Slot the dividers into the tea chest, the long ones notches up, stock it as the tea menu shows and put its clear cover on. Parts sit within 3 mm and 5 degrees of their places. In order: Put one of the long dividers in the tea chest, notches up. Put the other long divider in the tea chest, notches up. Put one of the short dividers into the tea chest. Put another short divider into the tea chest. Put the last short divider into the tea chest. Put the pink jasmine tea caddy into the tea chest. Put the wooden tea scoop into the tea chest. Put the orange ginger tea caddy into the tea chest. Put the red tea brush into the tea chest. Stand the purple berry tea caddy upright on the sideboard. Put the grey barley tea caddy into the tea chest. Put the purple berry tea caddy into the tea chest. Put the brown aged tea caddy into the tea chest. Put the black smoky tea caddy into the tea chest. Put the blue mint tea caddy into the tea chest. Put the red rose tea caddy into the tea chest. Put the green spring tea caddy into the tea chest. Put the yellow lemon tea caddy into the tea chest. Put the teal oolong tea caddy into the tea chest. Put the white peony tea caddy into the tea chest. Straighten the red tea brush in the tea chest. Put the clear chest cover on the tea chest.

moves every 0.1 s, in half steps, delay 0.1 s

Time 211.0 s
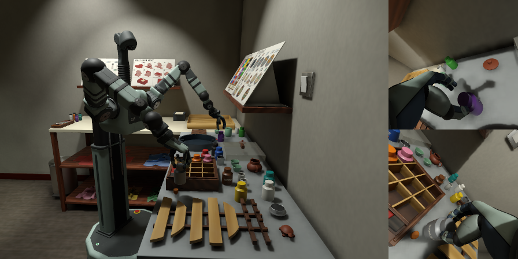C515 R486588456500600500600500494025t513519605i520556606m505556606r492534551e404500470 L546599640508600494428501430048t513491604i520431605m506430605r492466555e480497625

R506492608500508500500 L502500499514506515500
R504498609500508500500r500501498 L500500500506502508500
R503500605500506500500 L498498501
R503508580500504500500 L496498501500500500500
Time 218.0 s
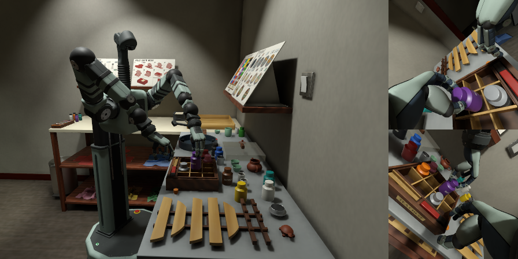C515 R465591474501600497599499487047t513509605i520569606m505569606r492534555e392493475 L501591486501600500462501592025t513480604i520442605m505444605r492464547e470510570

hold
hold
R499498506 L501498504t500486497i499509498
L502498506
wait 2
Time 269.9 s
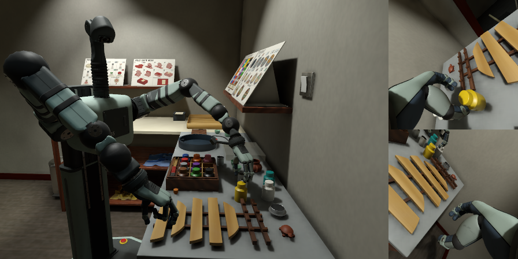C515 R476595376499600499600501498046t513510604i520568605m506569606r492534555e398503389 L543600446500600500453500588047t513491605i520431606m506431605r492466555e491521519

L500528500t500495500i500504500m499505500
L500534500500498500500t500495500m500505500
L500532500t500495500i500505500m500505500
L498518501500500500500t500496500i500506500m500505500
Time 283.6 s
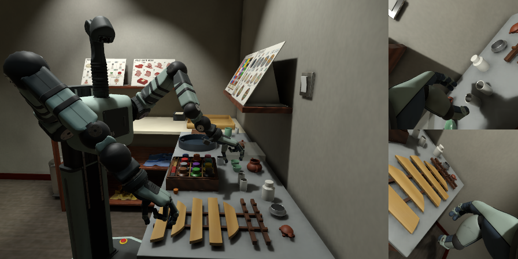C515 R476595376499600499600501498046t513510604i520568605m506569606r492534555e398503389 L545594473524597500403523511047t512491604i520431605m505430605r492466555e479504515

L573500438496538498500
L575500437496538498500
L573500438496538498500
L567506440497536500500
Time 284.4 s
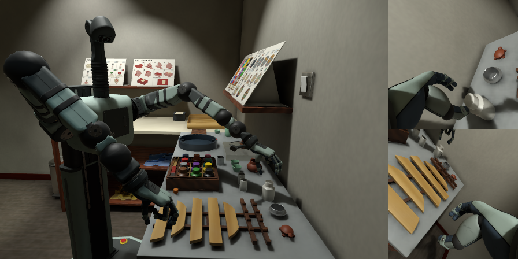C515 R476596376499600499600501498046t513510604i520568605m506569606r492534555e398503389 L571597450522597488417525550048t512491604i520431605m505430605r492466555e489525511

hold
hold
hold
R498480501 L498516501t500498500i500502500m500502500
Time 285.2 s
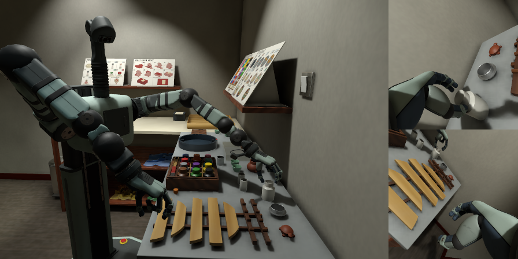C515 R469586373499600499600500494046t513510604i520568605m506569606r492534555e388498391 L571607449522597486418526552038t512486604i520436605m505436606r492466555e491533510

R406484471498518501500 L496504501t500496500i500505500m500505500
R408498471498516501500e437490509 Lt500496500i500505500m501505500
R418502474500516500500e480468533 Lt500496500i500505500m501506500
R437506482500512500500e510466537 Lt500501500i500503500m500503500
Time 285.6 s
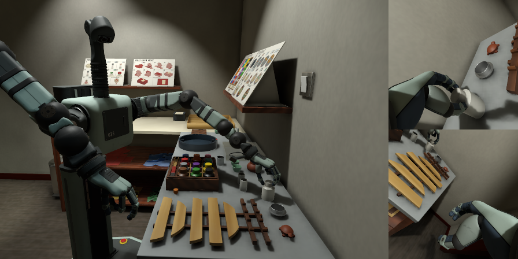C515 R449585367500600499598500481046t513510604i520568605m506569606r492534555e375494395 L570607449522596486419526552029t512483605i520441605m506441606r492466555e491534510

R460510490498508501500e514482519 Lt501495499m500502499
R480510497e508498504 Lt501488498i499503499m499504498r500500498
L497498502t501484496i499505498m500506497
L497480502i499506498r500500497
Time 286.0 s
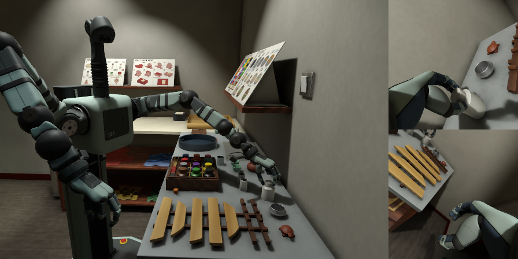C515 R444587365499600499597500478046t513510604i520568605m506569606r492534555e376491398 L571608449522597486418526552027t513481604i520442605m505442605r492466554e491534510

R500496503 L498456504500500497500t501485497i499508499m500508498
L486430511500502497500t501486497i499508499r500500498
L469416518500506497500r500500498
L456414525499510496500
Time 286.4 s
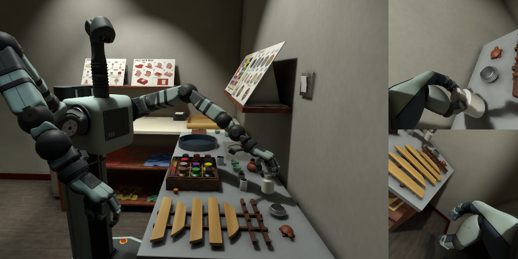C515 R444587365499600499597501478046t513510604i520568605m506569606r492534555e376491398 L568595451524596486420527553026t513481604i520442606m505442606r492466551e489522513

L448424531500512497500r500500498e479422553
L446444535500514500500
L446464538500514500500r500500498
L434484549501518502500
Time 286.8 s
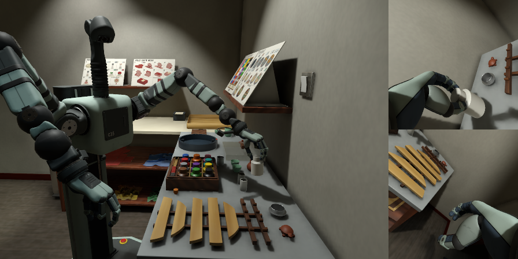C515 R444587365499600499597501478046t513510604i520568605m506569606r492534555e376491398 L557582458524596484426529561026t513481604i520443606m505442606r492466549e484506525

L421494561500520503500
L413496570500522503500r500499499
L411498571500524503500
L411500569501524502500
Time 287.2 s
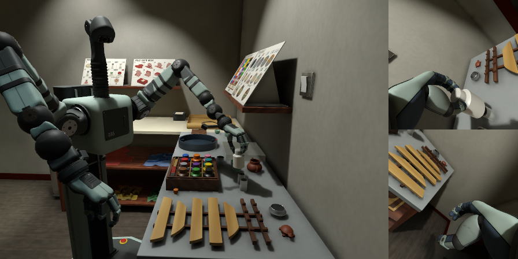C515 R444587365499600499597500478046t513510604i520568605m506569606r492534555e376491398 L539581471519596480436528572026t513481604i520443606m505442606r492465548e479497542

L414500569501524502500
L414500569501524502500r499499499
L413500570502522503500
L413500570502522503500
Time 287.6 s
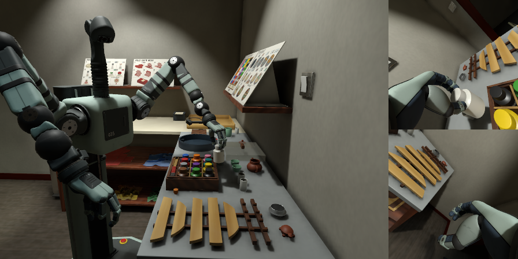C515 R444587365499600499597501478046t513510604i520568605m506569606r492534555e376491398 L520581486515596478449527582026t513481604i520443606m505442606r491464547e471494560

L413504567501524502500
L423518560501522502500
L438532551501516502500e485526561
L462542533501510502500
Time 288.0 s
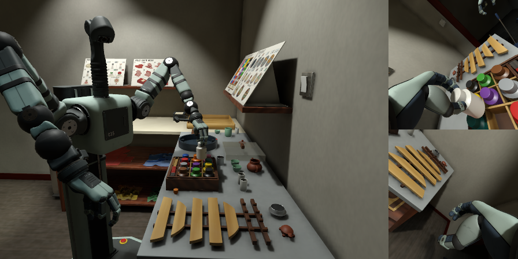C515 R444586366499600499597500478046t513510604i520568605m506569606r492534555e376491398 L503585498511597476461526589026t513481604i520443606m505442606r491464547e464497576

L484544515
L495530504501502502500
hold
hold
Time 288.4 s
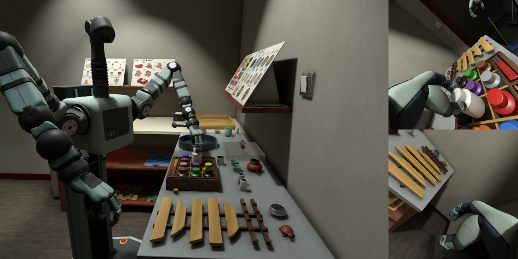C515 R444587365499600499597501478046t513510604i520568605m506569606r492534555e376491398 L501591500509597477463525590026t513481604i520443606m505442606r491464547e468501578

hold
hold
hold
hold
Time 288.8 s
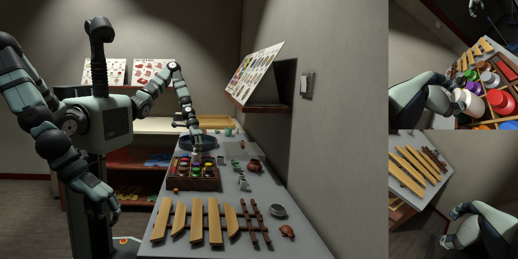C515 R444587366499600498597500478046t513510604i520568605m506569606r492534555e376491398 L501591500509597477463525590026t513481604i520443606m505442606r491464547e468501578

R497500500 L500500500
R497500500
hold
hold
L498502501501500502500
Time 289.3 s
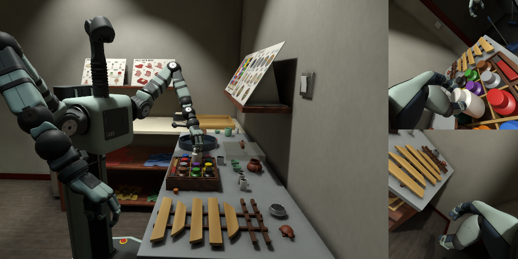C515 R444587365499600499597501478046t513510604i520568605m506569606r492534555e376491398 L501591500509597477463525590026t513481604i520443606m505442606r491464547e468501578

L498506501502500503500
L498512501502500503500
L498518501
L498526501
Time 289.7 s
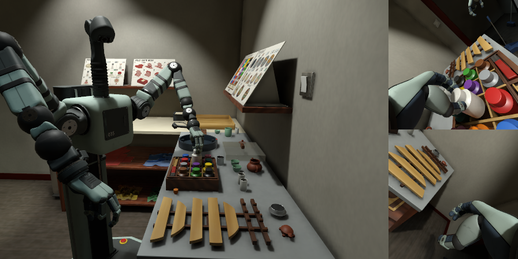C515 R444587365499600499597500478046t513510604i520568605m506569606r492534555e376491398 L501594500507597478463523590026t513481604i520443606m505442606r491464547e470502576

L498534504
L500538503
L498536501
L498526501
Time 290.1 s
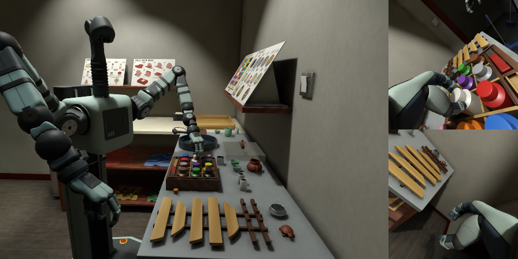C515 R444587365499600499597501478046t513510604i520568605m506569606r492534555e376491398 L501602500507597478463523590026t513481604i520443606m505442606r491464547e476508576

L498516501
hold
hold
hold
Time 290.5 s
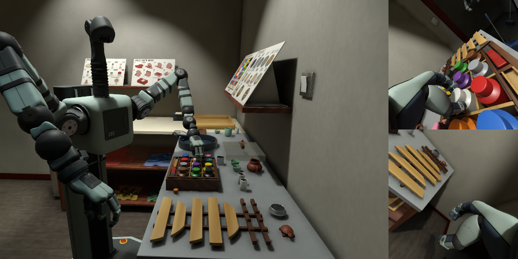C515 R444587365499600499597500478046t513510604i520568605m506569606r492534555e376491398 L501604500507597478463523590026t513481604i520443606m505442606r491464547e477509576

hold
hold
hold
L496498501
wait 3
L498502501t500493499i500503499m500504499
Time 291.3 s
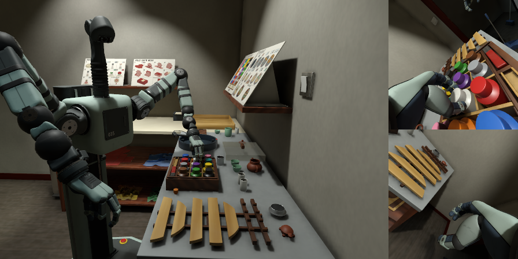C515 R444587365499600499597501478046t513510604i520568605m506569606r492534555e376491398 L501604500507597478463523590026t513481604i520443606m505442606r491464547e477509576

Lt499500500i500501500m500501500
Lt500501500i500499500m500499500
L500494503
L500480503i500499500m500499500
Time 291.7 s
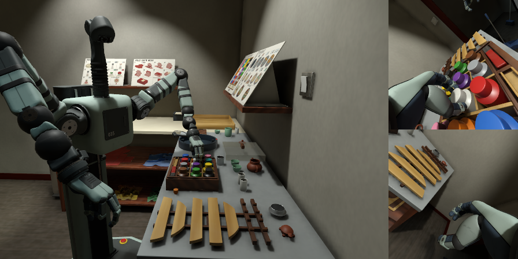C515 R444587365499600499597501478046t513510604i520568605m506569606r492534555e376491398 L501604500507597478463523590030t512484605i520441606m505441606r491464547e477509576

L502464503500498500500t500501500i500498500m500499500
L520456513503490500500t500505500i500495500m500495500
L540460527504482502500t500507500i500491500m500491500r500501504
L563476541505476504500
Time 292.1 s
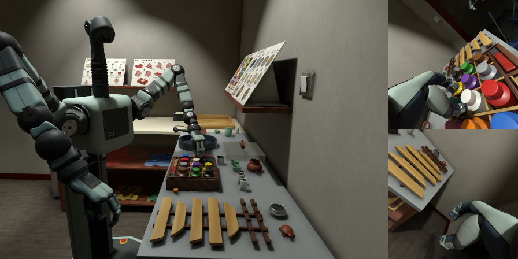C515 R444587365499600499597500478046t513510604i520568605m506569606r492534555e376491398 L506596503508598480456521587038t512487605i520436606m505436606r491464548e471502576

L576492548507470502500r500500505
L584498552508466504500r501501505
L585498554508466504500
L584498552506466505500r500501503
